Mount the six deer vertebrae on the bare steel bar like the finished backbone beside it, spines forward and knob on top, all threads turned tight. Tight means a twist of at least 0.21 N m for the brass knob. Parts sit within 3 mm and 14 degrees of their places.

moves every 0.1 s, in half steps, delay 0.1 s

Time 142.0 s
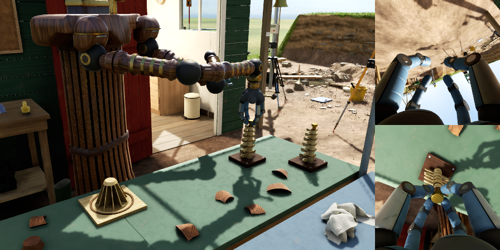C519 R584634655500600500407500463027t500476679i524500679m500523679r477500679e500558592 L583616838562564545430520568049t500534679i534500679m500466679r466500679e539595706

R495498498t500501499i498500499m500497498r503500498
R495498498500516500500t500506496i492500495m500489494r511501494
R497498499500552500500t500511495i487501492m500485492r516501492
R497498499500582500500m500487493e502504512
R497496497502594499500i486501493m499485493r516500492
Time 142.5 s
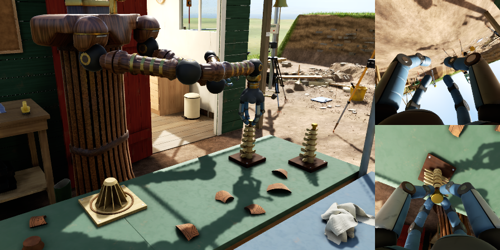C519 R584634655501600499403500475024t500478678i522499678m501522678r478500679e500558592 L583616838562564545430520568049t500534679i534500679m500466679r466500679e539595706

R495496498502594499500t500511494i484501491m499482490r518500490
R495496498500594500500t500512494i483501491m499481490r520499489e501508510
R497496499500594500500
R497496499500592500500e502502512
R497496499500592500500
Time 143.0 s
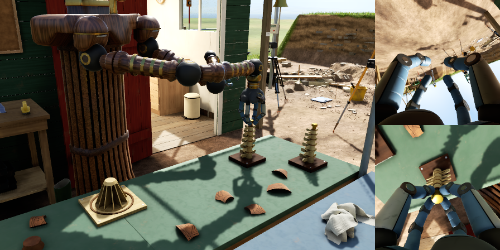C519 R584634655500600500420501560023t500479678i521499678m500522678r478500679e500560592 L583616838562564545430520568049t500534679i534500679m500466679r466500679e539595706

R497496499500594500500e502504512
R497496497502594499500
R497496497502594499500e503506508
R497496497500594500500
R496496499500592500500
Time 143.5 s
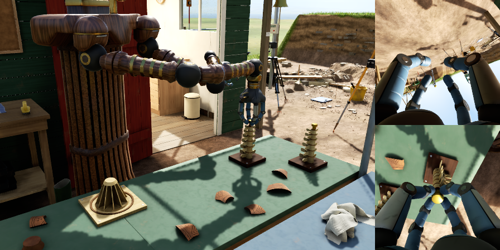C519 R584634655500600500497500600023t500479678i521499678m501522679r478500679e500561592 L583616838562564545430520568049t500534679i534500679m500466679r466500679e539595706

R496496499500592500500e501504510
R497496499500594500500i483502491m498481490
R497496499500594500500
R497496497499594498500
R497498497499594498500
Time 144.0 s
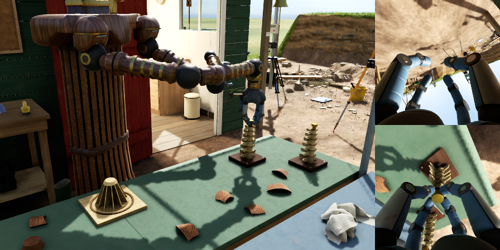C519 R584634655500600500576500565023t500479678i521499678m501522679r479500679e500563593 L583616838562564545430520568049t500534679i534500679m500466679r466500679e539595706

R497498497502594499500
R497496497502592499500
R497496497500592500500e501506510
R497498499500594500500
R497498499499594498500
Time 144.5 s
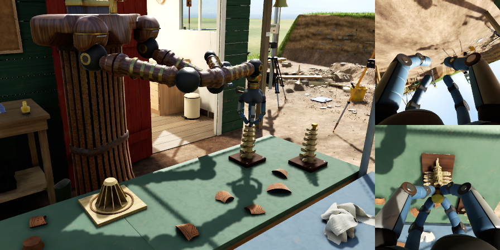C519 R584634655500600500598500482023t500479678i522499678m501522679r479500679e499567593 L583616838562564545430520568049t500534679i534500679m500466679r466500679e539595706

R497496497499594498500e501506510
R497496497500594500500
R497498497502592499500
R495498498499592498500e501510510
R495496498499594498500
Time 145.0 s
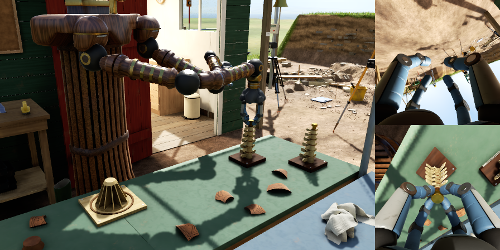C519 R584635655500600500547500412023t500479678i521499678m500521679r479500679e499571594 L583616838562564545430520568049t500534679i534500679m500466679r466500679e539595706

R497496497500594500500e503506514
R497498497500594500500m497481489
R495498498500594500500
R496496499500584500500e500506511
R496496499500548500500
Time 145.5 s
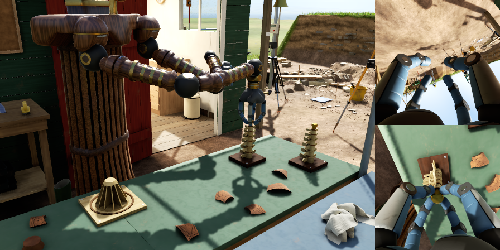C519 R584635655500600500460500408023t500478678i521499678m500521678r478499679e498574595 L583616838562564545430520568049t500534679i534500679m500466679r466500679e539595706

R496498499499516498500
hold
hold
Rt500507496i490502495m498489494r512500494
Rt500502499i497500499m500497499r504500499
Rt500499500i501500500m500501500r499500500
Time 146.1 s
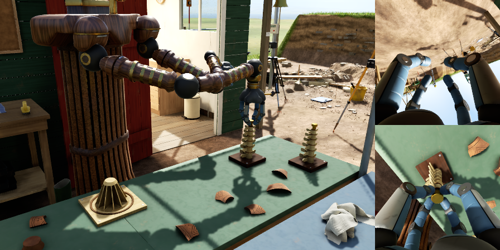C519 R584635655501600500441500420024t500478678i522499678m500522679r478499679e498574595 L583616838562564545430520568049t500534679i534500679m500466679r466500679e539595706

Rt500499500i501500500m500501500r499500500
Rt500498499i502500499m500502499r498500499
R497498499500494500500i502500499m500502499r498500499
R497498499500460500500t500497500i503500500m500503500r497500500e506482504
R496496499500424500500t500498500i502500500r498500500
R495496498500408500500r498500500
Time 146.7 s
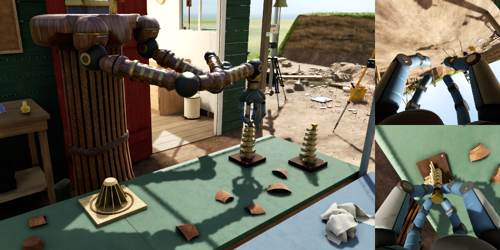C519 R584634655501600500459500409031t500474678i525499678m500525678r474499679e499573595 L583616838562564545430520568049t500534679i534500679m500466679r466500679e539595706

R497498497500406500500t500499500i501501500m500502500r499501500e506484504
R497498499500408500500i501501501
R497496499500408500500m500501500
R496498499500406500500e505490507
R497498499500406500500
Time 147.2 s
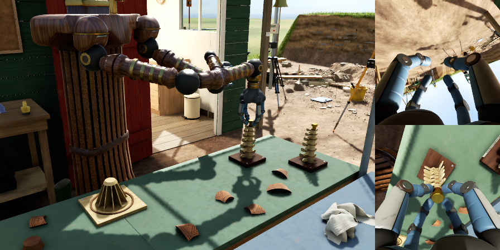C519 R584634655501600500545500411035t500473678i527500679m500527678r473500679e499569593 L583616838562564545430520568049t500534679i534500679m500466679r466500679e539595706

R497496497500408500500e504486505
R497498497500408500500
R497498499500406500500
R496498499498406501500e503490509
R496498499498408501500
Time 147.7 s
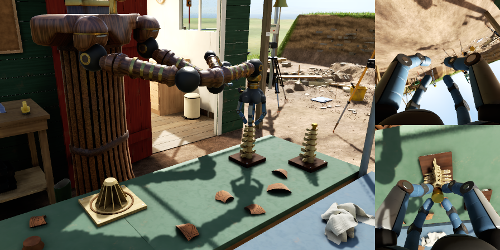C519 R584634655500600500599500489035t500473678i527500679m500527678r473500679e499566593 L583616838562564545430520568049t500534679i534500679m500466679r466500679e539595706

R497496499500408500500e505488509
R497498499500406500500
R497496499500406500500
R496498499500408500500e502492506
R497498499500408500500
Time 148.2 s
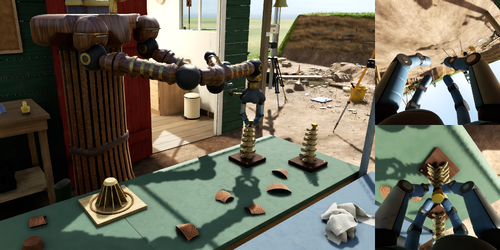C519 R584634655500600500577500564035t500473678i527500679m500527678r473500679e500564593 L583616838562564545430520568049t500534679i534500679m500466679r466500679e539595706

R497498499500406500500
R496498499500406500500e503494508
R495496498499408498500
R497496499499408498500
R497498499500406500500e503494509
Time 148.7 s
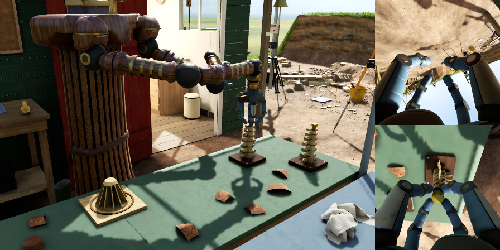C519 R584634655501600500499500600035t500473678i527500679m500527678r473500679e500562592 L583616838562564545430520568049t500534679i534500679m500466679r466500679e539595706

R496498499498406501500
R496496499498408501500
R496498499500408500500e503496508
R497498499500406500500
R497498497500406500500e503494508
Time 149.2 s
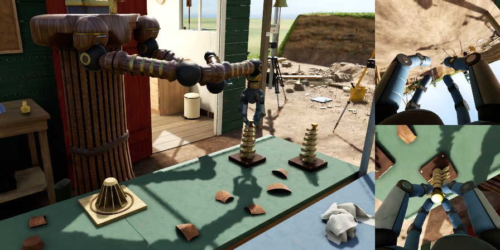C519 R584634655500600500421500561035t500473678i527500679m500527678r473500679e500560592 L583616838562564545430520568049t500534679i534500679m500466679r466500679e539595706

R497498499500408500500
R497496499499408498500t500502500i496500500m500497500r503500500
R496498499500406500500t500504500i495500500m500496500r505500500e503496509
R497498499500408500500t500504501i495500500m500496500r505500500
R497496499500440500500t500504501i494500500m500495500r505500500
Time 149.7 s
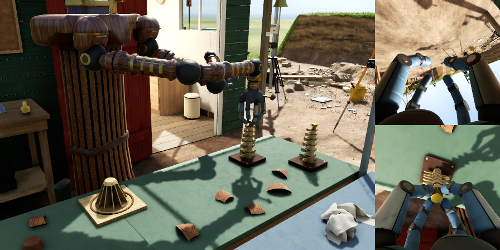C519 R584634655500600499403500476029t500476678i523500679m500525679r476500679e500559592 L583616838562564545430520568049t500534679i534500679m500466679r466500679e539595706

R496498499500478500500t500504500i494500499m500495500r500500499
Rt500500499i499500499m500495500
R496500499502502499500t500505497i493499496m500495497r508501496
R496500499502532499500t500510495i486499492m500488493r516501493
R497498499500570500500t500511495i484500492m500487492r516500493e501504510
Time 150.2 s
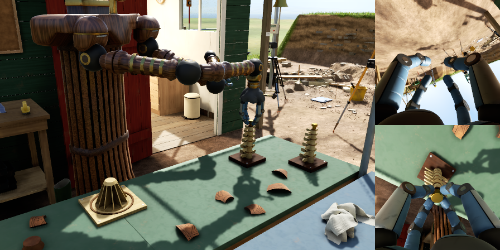C519 R584634655500600500407500462025t500477679i521500679m500521679r477500678e500559592 L583616838562564545430520568049t500534679i534500679m500466679r466500679e539595706

R497498499500590500500t500511495i484501492
R497498499499594498500t500511495i482500491m499485492r517499492e500502506
R497498497500594500500t500513493i479500489m499482490r519499490
R497498499500594500500
R497498499500594500500e501502510
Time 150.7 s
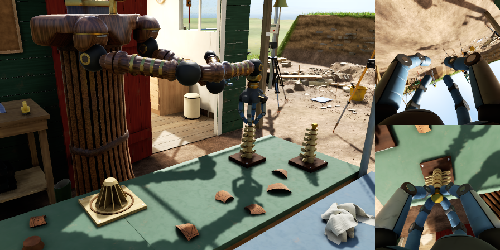C519 R584634655500600500411500545023t500479679i521500679m500521678r478500679e500560592 L583616838562564545430520568049t500534679i534500679m500466679r466500679e539595706

R497498499500592500500r520498490
R497498499500592500500
R497498499502594499500e500508506
R497498497502594499500
R497498497500594500500
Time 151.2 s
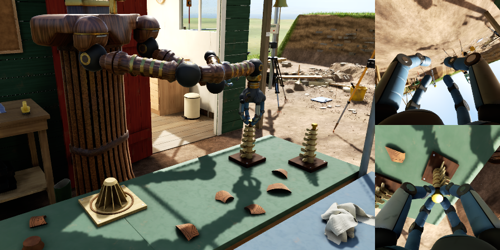C519 R584634655500600500479500598023t500479678i521500679m500521679r479500679e500561592 L583616838562564545430520568049t500534679i534500679m500466679r466500679e539595706

R497498499500594500500e501506510
R497498499500594500500m499481489
R497498497500592500500
R497498497500592500500
R497498497500594500500
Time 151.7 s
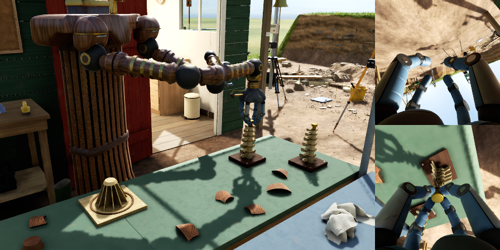C519 R584634655500600500563500578023t500479678i521500679m500521678r479500679e500563592 L583616838562564545430520568049t500534679i534500679m500466679r466500679e539595706

R497498497500594500500
R497498497500594500500
R497498497501594497500e503508508
R497498497499594498500
R497498497500594500500i479501488r519497489
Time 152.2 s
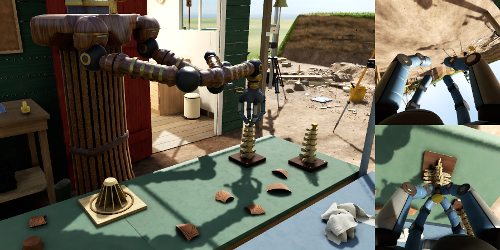C519 R584634655501600500600499499023t500479679i521500679m500521678r479500679e499567593 L583616838562564545430520568049t500534679i534500679m500466679r466500679e539595706

R497498497502592499500e501510510
R495498498502592499500
R495498498500594500500
R495498498500594500500e502508512
R495498498499594498500
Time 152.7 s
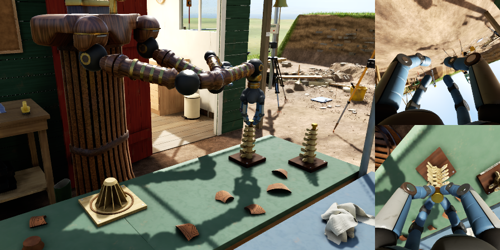C519 R584634655500600500562500421023t500479679i521500679m500521678r479500679e499570594 L583616838562564545430520568049t500534679i534500679m500466679r466500679e539595706

R495498498499594498500
R495498498500592500500e500510513
R495498498500592500500
R496498499500594500500
R496498499500594500500e500510513
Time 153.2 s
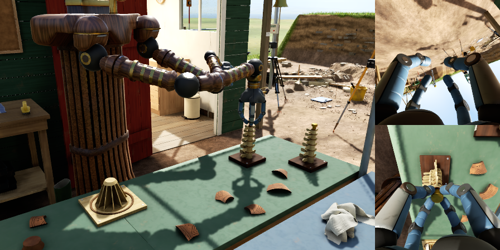C519 R584634655500600500477500403023t500478679i521500679m500521678r479500679e499573595 L583616838562564545430520568049t500534679i534500679m500466679r466500679e539595705

R496498499499568498500
R496498499499530498500
hold
hold
Rt500509496i485500492m500487493r513498494
R496498499500500500500t500503499i496500498m500496498r504500498
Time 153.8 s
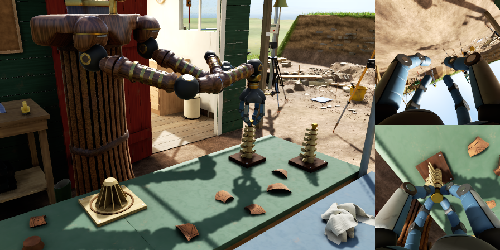C519 R584634655501600500441500419023t500478679i521500679m500521678r478500679e498575595 L583616838562564545430520568049t500534679i534500679m500466679r466500679e539595706

Rt500499500i501500500m500501500r499500500
Rt500499500i501500500m500501500r499500500
Rt500498500i501500500m500502500r498500500
R497498499500494500500t500498499i502500499m500502499r498500499
R497498499500460500500t500496499i503500499m500504499r496500499e505480502
R497498499500424500500t500498500m500503500r497500500
R497496497500408500500t500499500i503500500e504480501
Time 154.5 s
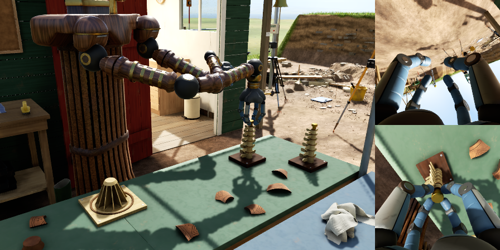C519 R584634655500600500452500413030t500474678i524500679m500524678r475500678e498574595 L583616838562564545430520568049t500534679i534500679m500466679r466500679e539595706

R496498499500406500500
R497496499500406500500
R496498499500406500500t500499500e503486503
R496498499500408500500
R497496497500408500500m500501500
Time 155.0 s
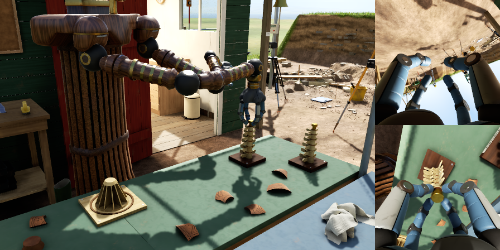C519 R584634655500600500538500407033t500473678i527500679m500526678r473500679e499570594 L583616838562564545430520568049t500534679i534500679m500466679r466500679e539595706

R497498497500406500500e506484506
R497498499500406500500
R497496499500408500500
R496498499500408500500
R497498499500408500500e505488509
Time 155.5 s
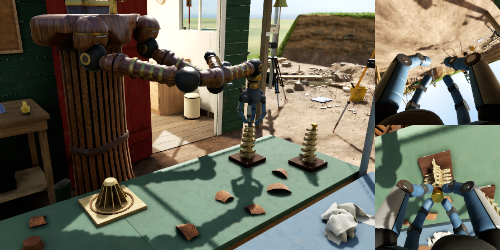C519 R584634655500600500596500471035t500473679i527500679m500527678r473500679e499567593 L583616838562564545430520568049t500534679i534500679m500466679r466500679e539595706

R497498499498406501500
R497496499500406500500
R496498499500408500500e502492506
R497498497500408500500
R497496497500406500500
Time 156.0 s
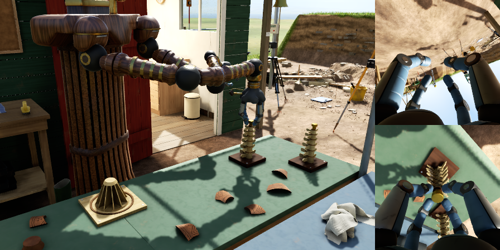C519 R584634655500600500582500557035t500473679i527500679m500527678r473500679e500564592 L583616838562564545430520568049t500534679i534500679m500466679r466500679e539595706

R496498499500406500500e503494508
R496498499499408498500
R497496499499408498500e505488507
R497498499498406501500
R497496499500406500500
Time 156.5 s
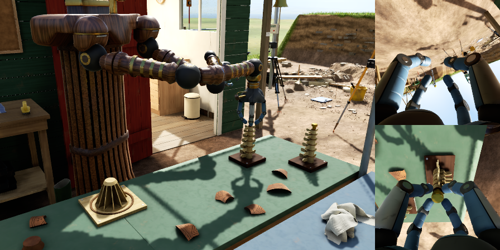C519 R584634655501600500507500600035t500473679i527500679m500527678r473500679e500562592 L583616838562564545430520568049t500534679i534500679m500466679r466500679e539595706

R496498499500408500500e503496508
R496498499500408500500
R496498499500406500500
R497498499500406500500e503494509
R497498499499408498500
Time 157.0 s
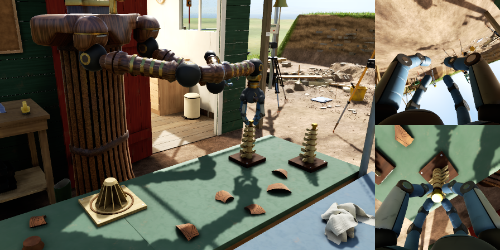C519 R584634655500600500427500568035t500473679i527500679m500527678r473500679e500561592 L583616838562564545430520568049t500534679i534500679m500466679r466500679e539595706

R497496499499408498500
R495498498500406500500t500503500i497500500m500498500r503500500e503498508
R496498499500406500500t500504500i495500500m500496500r505500500
R497496499500410500500t500504500i495500500
R497498499500440500500t500504500i495500500m500496500r505500500e503494509
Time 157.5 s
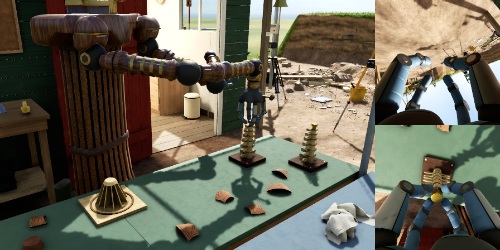C519 R584634655500600500401500485031t500475679i525500679m500526678r475500679e500559592 L583616838562564545430520568049t500534679i534500679m500466679r466500679e539595706

R497498499500476500500t500504500i495500500m500496500r501500500
Rt500499500i499500499m500496500
R495498498500504500500t500503498i494499497m500496498r507501497
R496500499500534500500t500507496i489499494m500491495r513501494
R497498499500570500500t500510495i485500492m500488493r516501492
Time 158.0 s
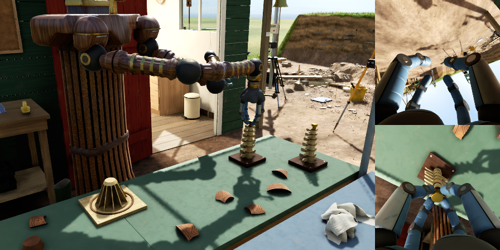C519 R584634655500600500409500459026t500477679i522500679m500522679r477499679e500558592 L583616838562564545430520568049t500534679i534500679m500466679r466500679e539595706

R497498499501590497500t500510495i485501492m499488493r515500492
R497498497501594497500t500511495i483501491m499486492r517499491e501504504
R495496498500594500500t500512494i481500490m499483491r519498490
R497498499500594500500r520498489
R497498499500592500500e502506512
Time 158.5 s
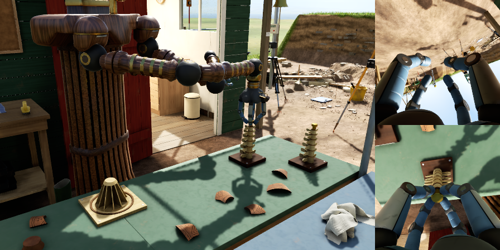C519 R584634655501600500411501545023t500479678i521500679m500521678r479500679e500561592 L583616838562564545430520568049t500534679i534500679m500466679r466500679e539595706

R497496499500592500500
R497498499500594500500
R497498497502594499500e503506508
R497498497502594499500
R497498497500594500500
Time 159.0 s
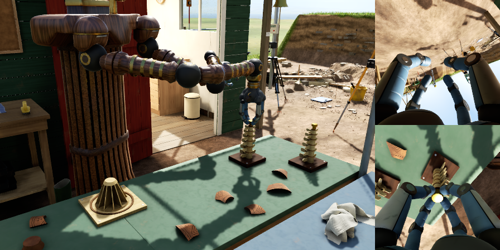C519 R584634655500600500471500596023t500479678i521500679m501521678r479500679e500562592 L583616838562564545430520568049t500534679i534500679m500466679r466500679e539595706

R497498499500592500500e502504512
R497498499500592500500
R497498499500594500500i481501489m498483490r519497489
R497498497500594500500
R497498497499594498500
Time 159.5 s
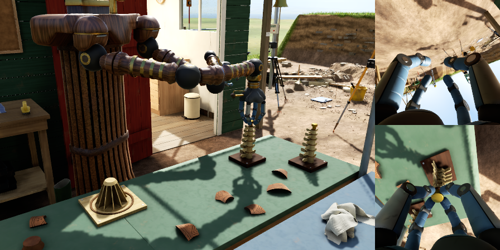C519 R584634655500600500556500583023t500479678i521500679m501521678r479500679e500564593 L583616838562564545430520568049t500534679i534500679m500466679r466500679e539595706

R497498497499594498500
R497496497502594499500
R497498497502592499500e501510508
R497498497500592500500
R497496497499594498500
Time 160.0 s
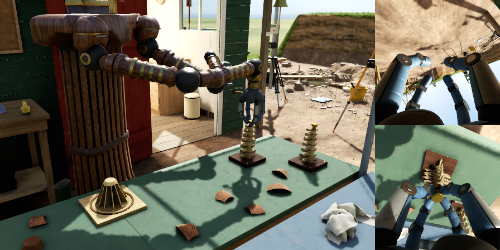C519 R584634655500600500600500508022t500479678i521500679m500521678r479500679e499568593 L583616838562564545430520568049t500534679i534500679m500466679r466500679e539595706

R497498497499594498500e501506508
R497498497500594500500
R497496497502594499500
R495498498501594497500
R495498498499592498500e501508510
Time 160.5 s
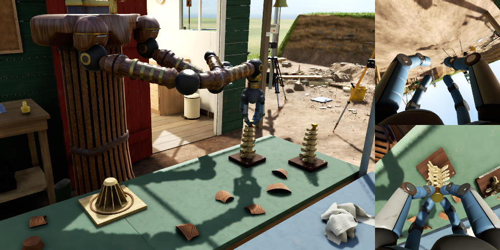C519 R584634655500600500568500427023t500479678i521500679m500521678r479500679e499571594 L583616838562564545430520568049t500534679i534500679m500466679r466500679e539595706

R495496498500592500500
R495498498500594500500
R495498498500594500500m497484491r519497489e503508514
R496496499500592500500
R496496499500592500500
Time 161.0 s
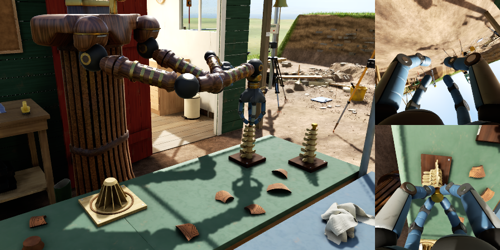C519 R584634655500600500486500401023t500479678i521500679m500521678r479500679e498574595 L583616838562564545430520568049t500534679i534500679m500466679r466500679e539595706

R496496499499568498500
R496498499499530498500
hold
Rt500510494i485501492m499487493r517497491
Rt500511494i483501491m499486492
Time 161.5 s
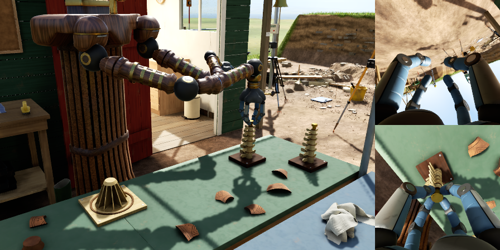C519 R584634655501600500441501419023t500479678i521500678m499521678r478499679e498577596 L583616838562564545430520568049t500534679i534500679m500466679r466500679e539595706

R495496498500500500500t500505497i492501496m499493496r509499496
Rt500500501i499500500m499500500r500501500
R496498499500502500500t500499500i501500500m500501500r499500500
Rt500499500i501500500m500502500r499500500
Rt500498499i502500499r498500499
R497498499t500497499i503500499m500503499r497500499
R497498499500474500500m500502500e508470499
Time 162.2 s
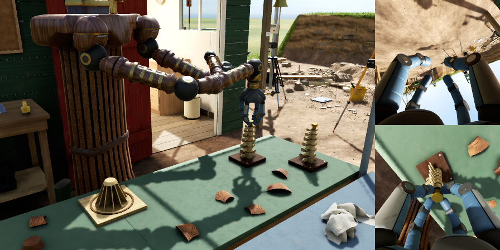C519 R584634655501600500440500420028t500476678i524500679m500523678r476499679e498577596 L583616838562564545430520568049t500534679i534500679m500466679r466500679e539595706

R497496499500436500500i503500500r497500500e509450490
R497496497500412500500t500499501m500501501
R496498499500406500500m500502501e505480502
R496498499500406500500
R497496497500406500500
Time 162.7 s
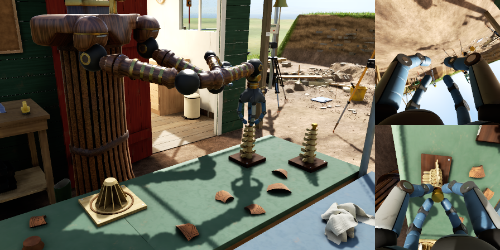C519 R584634655501600500504500400033t500473679i527500678m500526678r473499678e499570594 L583616838562564545430520568049t500534679i534500679m500466679r466500679e539595706

R497498499500408500500r500501500e504486505
R497498499500408500500
R497496499500406500500
R496498499500406500500e505490507
R497498499500408500500
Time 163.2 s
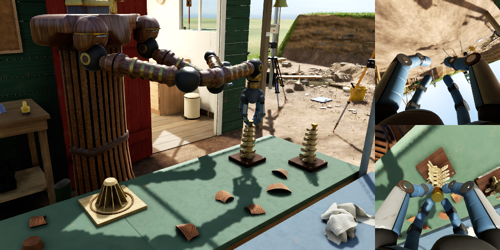C519 R584634655501600500581500441034t500473679i527500678m500527678r473500678e499567593 L583616838562564545430520568049t500534679i534500679m500466679r466500679e539595706

R497496497498408501500
R496496499500406500500e505490509
R496498499500406500500
R497498497500408500500
R497498499500408500500e503494509
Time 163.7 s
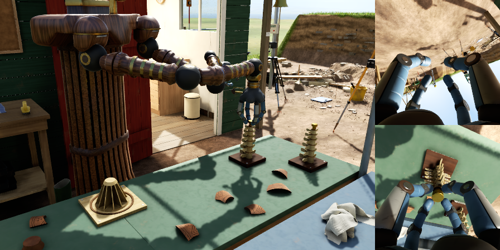C519 R584634655501600500597499526034t500473679i527500678m500527678r473500678e500564592 L583616838562564545430520568049t500534679i534500679m500466679r466500679e539595706

R497498499500406500500
R496498499498406501500e504490511
R496498499498408501500
R497496499499408498500
R497498499500406500500e503492508
